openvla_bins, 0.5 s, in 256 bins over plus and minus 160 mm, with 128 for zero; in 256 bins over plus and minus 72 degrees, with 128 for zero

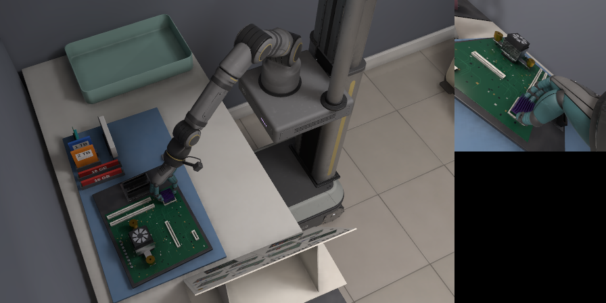R -184 129 1567, 10 70 71, -88 39 -26, 30, tips 13 17 105, 20 59 105, 6 59 105. Base. Camera 1398, -2 -58 -81

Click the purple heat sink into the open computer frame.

128 132 134 129 128 129 48 128 128 128 128 128 128 128 128 128 128 128 128
